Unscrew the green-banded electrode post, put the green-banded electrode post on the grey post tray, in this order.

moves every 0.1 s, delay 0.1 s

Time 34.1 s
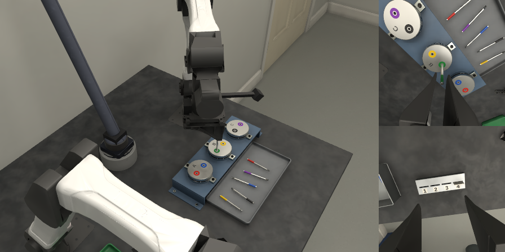C544 R495670305499600502553499585075 L515669412501600494497494400018

L500499502500517498500
hold
hold
hold
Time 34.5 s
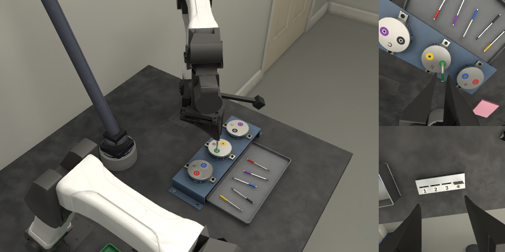C544 R495670305499600502553499585075 L515668412501600494473495404018

hold
L501500502500501499488
L501500501500497499500
L502500501500478500500
L502501503500455502497
L502501503501442503500
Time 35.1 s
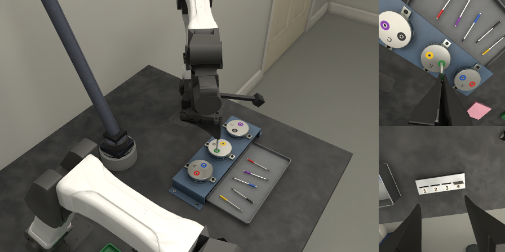C544 R495670305499600502553499585075 L515669412501600493491493401004

L501500502501438503500
L501500502501437503507
L501500502501438503500
L501500502501438504500
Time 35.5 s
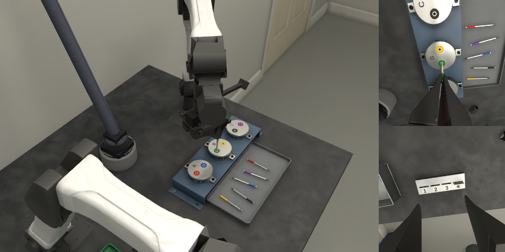C544 R495670305499600502553499585075 L515669412501600493567494426004

L501500501501438504500
L501500501501437504500
L501499501500438504500
L501500500500437504500
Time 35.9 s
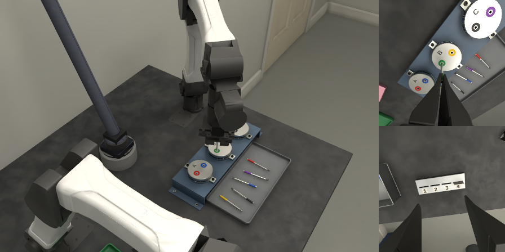C544 R495670305499600502553499585075 L515669412501600493600499500004

L500500500500437504500
L500500501501438504500
L499500501500438505500
L499500501499439505500
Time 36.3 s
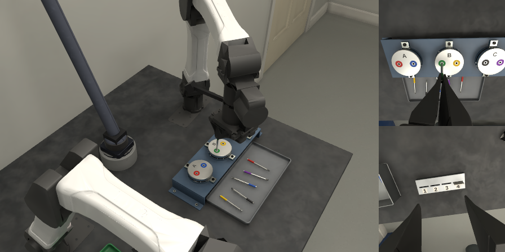C544 R495670305499600502553499585075 L516669412502600495567502574004

L499501501498438504500
L499501500498438504500
L499502500498438504500
L499502500499439505500
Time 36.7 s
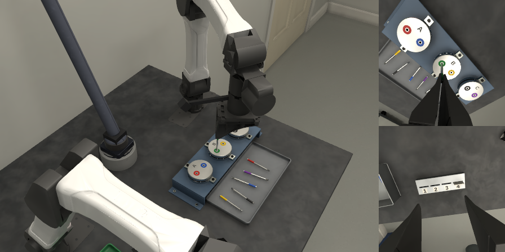C544 R495670305499600502553499585075 L516669412503600494489506599004

L499503500499442505522
L498503500499461504500
L499503500500486502500
L499502499500519499500
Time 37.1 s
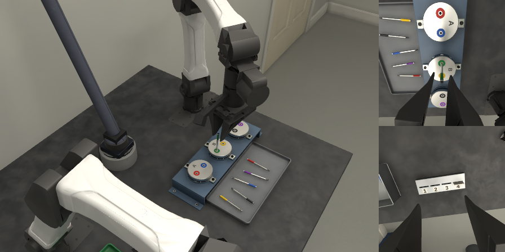C544 R495670305499600502553499585075 L516669413502600495432505573026

L498500499500544498500
L499499496500557498500
L501497495499561497500
L501498496499561497500
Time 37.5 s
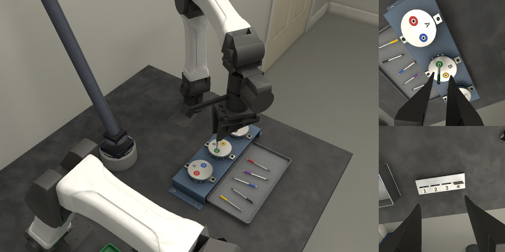C544 R495670305499600502553499585075 L515670413501600496483504599026

L499498497500562497500
L499499496500561497500
L500499497500562497500
L500499498501562497500
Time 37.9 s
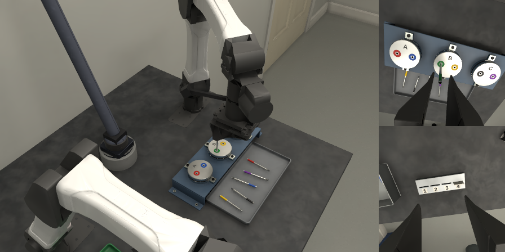C544 R495670305499600502553499585075 L515669413502600494562503578026

L500499498501561497500
L499499498501562497500
L500499499501562496500
L500499499501562496500
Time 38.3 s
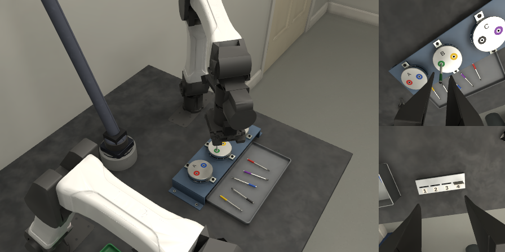C544 R495670305499600502553499585075 L515669413501600494600499507026

L500499501501562496500
L500498503501562496500
L501497503500561496500
L501497502500562496500
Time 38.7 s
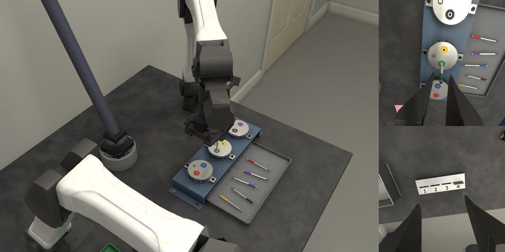C544 R495670305499600502553499585075 L515669412500600494571496430026

L500499503501561495492
L500499502501562495500
L500499502501557496500
L500499502500538497500
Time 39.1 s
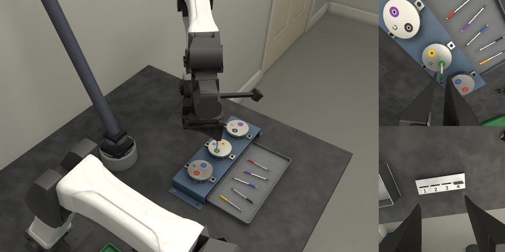C544 R495670305499600502553499585075 L515668412500600494496494400018

L500500503500517498500
hold
hold
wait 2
L502500503500501499488
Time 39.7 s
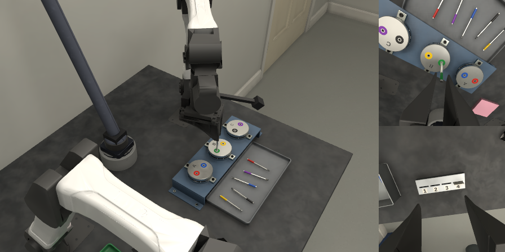C544 R495670305499600502553499585075 L514668412501600494473494404018

hold
hold
L503500502500500499497
L503500502500488500500
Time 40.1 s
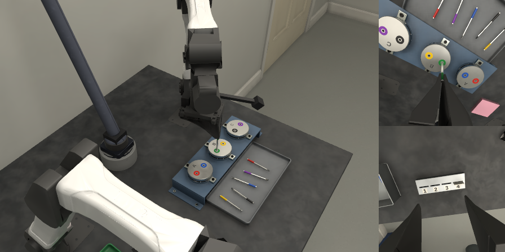C544 R495670305499600502553499585075 L514669412501600494473494404004

L503500502500466501500
L503500502500447502507
L503500502501439503500
L503500502501437503500
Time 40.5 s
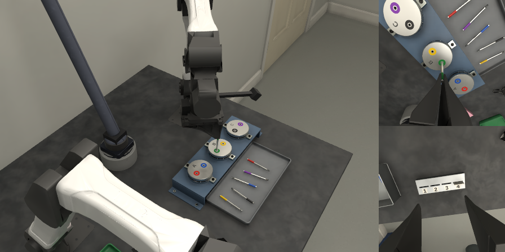C544 R495670305499600502553499585075 L514669412500600493521493402004

L503499502501438503500
L503499503501438503500
L503499502501437503500
L503499502501437503500
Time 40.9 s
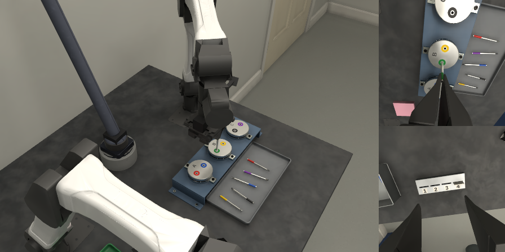C544 R495670305499600502553499585075 L515669412500600493586496450004

L502499502501437503500
L502499502501438503500
L501499502501438504500
L500499502501439505500
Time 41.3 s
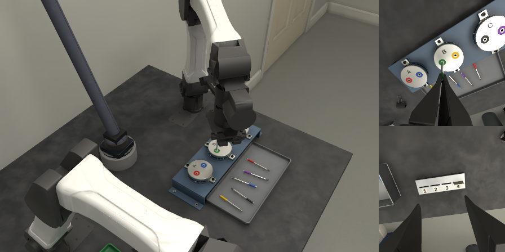C544 R495670305499600502553499585075 L515670412502600493595501531004

L500499502501438505500
L499499502500438504500
L498499502499437504500
L498499501499438504500
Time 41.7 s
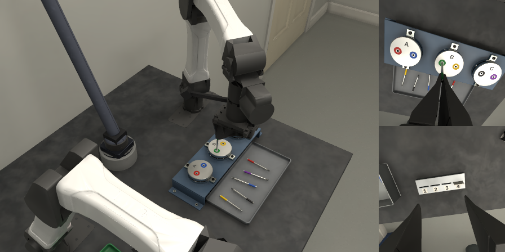C544 R495670305499600502553499585075 L516669412502600495541504591004

L497500500498438505500
L497501500498438505500
L497501499498438505500
L498502499498451504522
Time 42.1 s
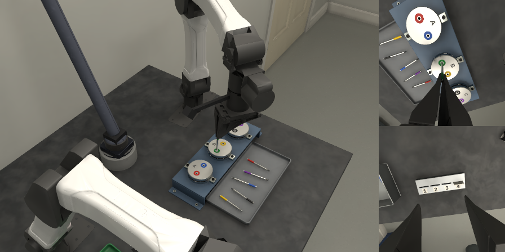C544 R495670305499600502553499585075 L516669412503600495459506591004

L498502499499473503500
L498502499499503501500
L497500498500533499500
L497500498500553498500
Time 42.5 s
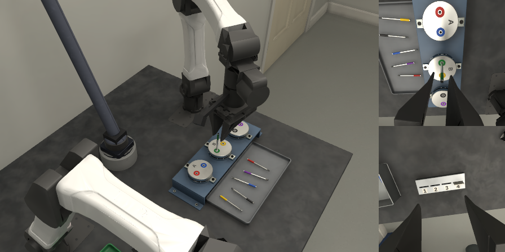C544 R495670305499600502553499585075 L516669413503600495439506579026

L499499496500560498500
L499498497500561498500
L500497496500561498500
L499498497500562497500
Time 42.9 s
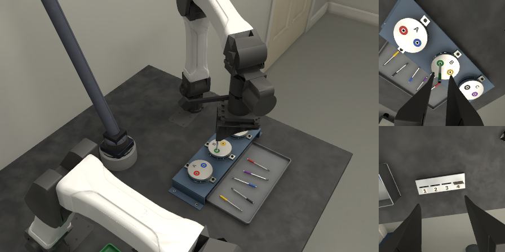C544 R495670305499600502553499585075 L516670413502600495515505599026

L498499498500561497500
L498499499501562497500
L499499498501562497500
L500499498501561497500
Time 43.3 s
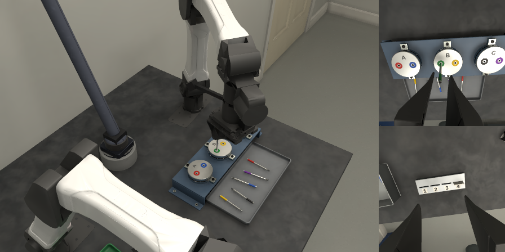C544 R495670305499600502553499585075 L515669413502600494583502556026

L500499499501562497500
L500499499501562497500
L499499499501561496500
L499499501501562496500
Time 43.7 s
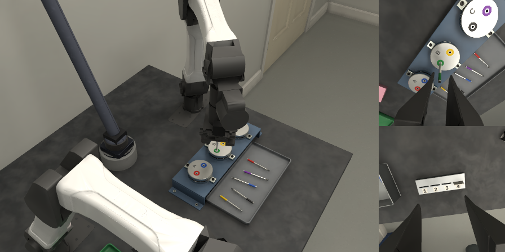C544 R495670305499600502553499585075 L516669412501600494597497476026

L499499503501563496500
L500498503501562496500
L500498503501561496500
L500498502500561496492
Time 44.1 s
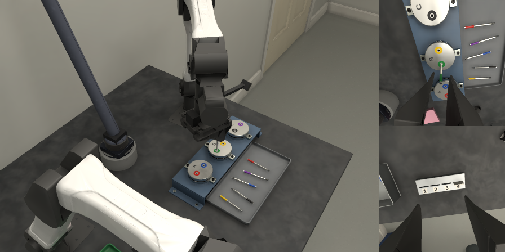C544 R495670305499600502553499585075 L515669412500600494546495411026

L501499502500561496500
L500500503501549496500
L500500503501528497500
hold
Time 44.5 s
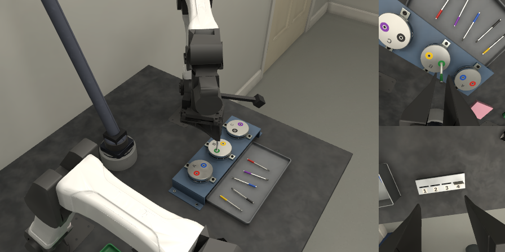C544 R495670305499600502553499585075 L515669412501600494476494403018

hold
hold
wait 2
L501500504500500499488
hold
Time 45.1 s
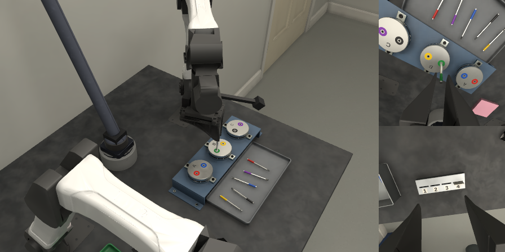C544 R495670305499600502553499585075 L515669412501600494473494404016

L502499504
L502499504501500499497
L502499503501488500500
L502499503500466501500
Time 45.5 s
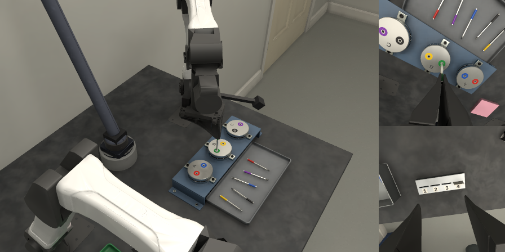C544 R495670305499600502553499585075 L515669412500600494474494404004

L502499502500447502507
L502499503501439503500
L502499503501438503500
L502499503501437503500
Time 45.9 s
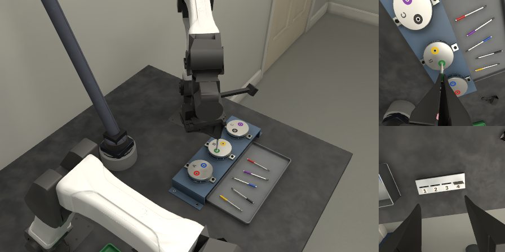C544 R495670305499600502553499585075 L515669412500600493540494409004

L502499502501437503500
L502499502501437503500
L501498502501437503500
L501498502501438503500
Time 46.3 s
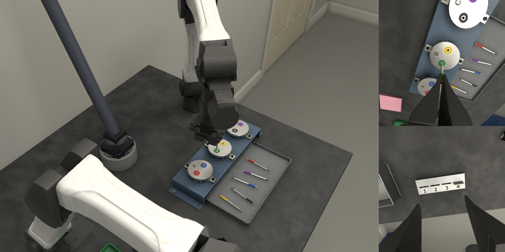C544 R495670305499600502553499585075 L515669412501600493595497470004

L501498501501439503500
L501499501500438504500
L501498501500438504500
L500499501500439504500
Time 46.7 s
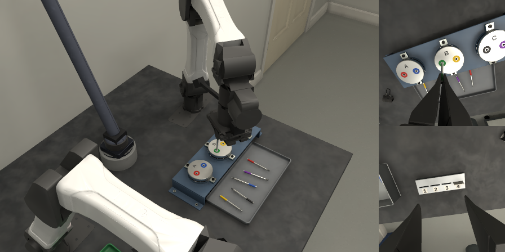C544 R495670305499600502553499585075 L515670412501600493586502550004

L500499501500438504500
L500499501499438504500
L500500500498439503500
L499500500498439503500
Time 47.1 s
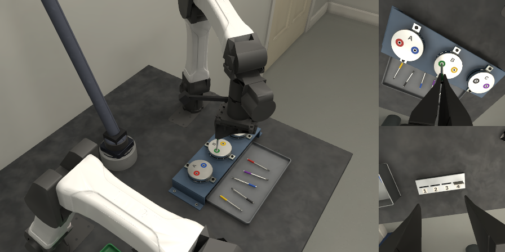C544 R495670305499600502553499585075 L516669412502600495520505598004

L499501500498438504500
L499501500498438504500
L499502500499451504522
L500502500499473503500
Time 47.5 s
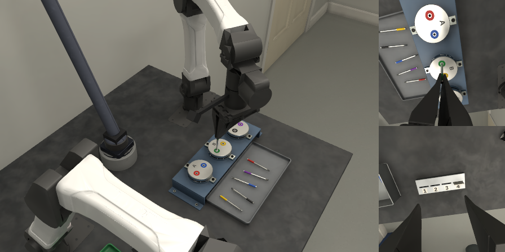C544 R495670305499600502553499585075 L516669412502600494442506581004

L500501500500503501500
L498499500500533499500
L498498498500553497500
L500497497499559497500
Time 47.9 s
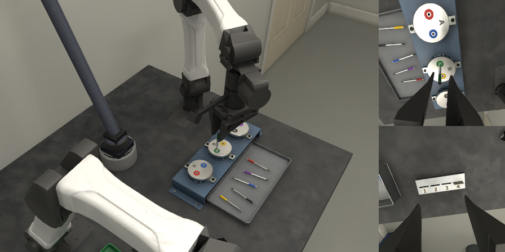C544 R495670305499600502553499585075 L515670413502600496455505589026

L501497497500561497500
L500498497500562497500
L499499497500562497500
L499499498501561497500
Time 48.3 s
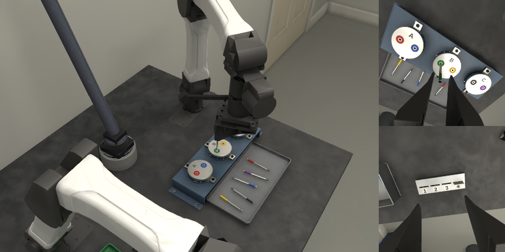C544 R495670305499600502553499585075 L515669413502600494535505594026

L500499498501562497500
L500499498501562497500
L500499499501561496500
L499499499501561496500
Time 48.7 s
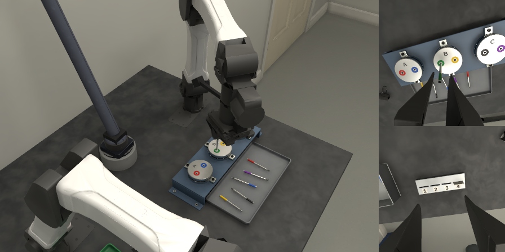C544 R495670305499600502553499585075 L515669413501600494593501537026

L500499499501562496500
L500499501501561496500
L500499503502562496500
L500498503501561496500
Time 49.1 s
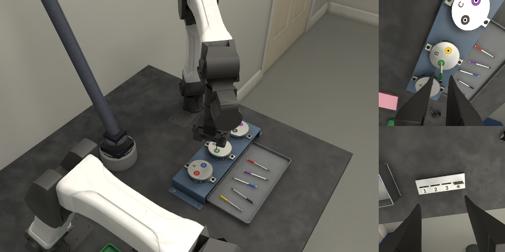C544 R495670305499600502553499585075 L515669412501600494590497456026

L501497502500561496500
L501498503500562495500
L501499503500562495492
L501499502501561496500
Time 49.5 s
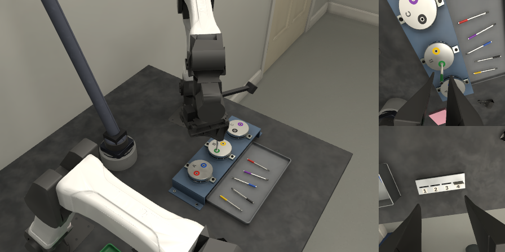C544 R495670305499600502553499585075 L515668412501600494527494404026

L501499502501549496500
L500499502500528497500
L501500503
hold
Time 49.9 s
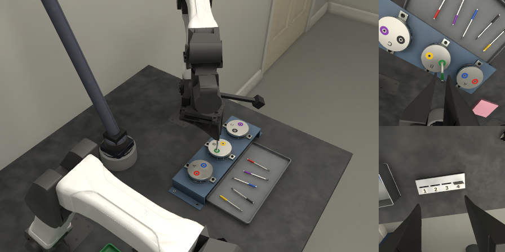C544 R495670305499600502553499585075 L515668412501600494473494404018

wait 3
L502500502500501499488
hold
hold
L502500502501500499497
